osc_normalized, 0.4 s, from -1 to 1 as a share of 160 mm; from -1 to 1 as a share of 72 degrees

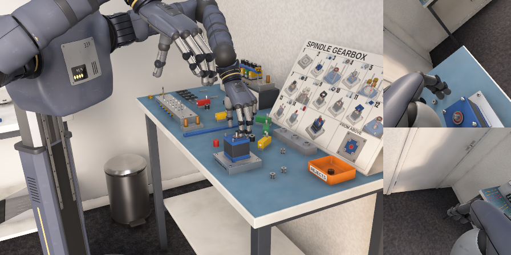R 560 -183 383, 0 0 -100, 100 0 0, 96, tips 15 -12 123, 21 106 124, 4 106 125, -13 107 122, -28 104 102. L 503 192 120, 0 0 -100, -79 62 0, 67, tips 15 -6 124, 24 -87 126, 6 -87 125, -10 -40 66, -21 -39 60. Base. Camera 939 -806 575, -47 80 -38, 87 49 -5

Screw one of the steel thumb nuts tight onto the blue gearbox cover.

[0.000, 0.000, 0.000, 0.000, 0.000, 0.000, -1.00, 0.000, 0.000, 0.000, 0.000, 0.000, 0.000, 0.000, 0.000, 0.000, 0.000, 0.000, 0.000, 0.000, 0.000, 0.000, -0.160, 0.304, 0.091, 0.001, -0.001, -0.119, 0.29, 0.001, -0.106, 0.001, 0.000, 0.116, 0.000, 0.000, 0.120, 0.001, 0.000, 0.000, 0.000, 0.000, 0.000, 0.000, 0.000, 0.000, 0.000]
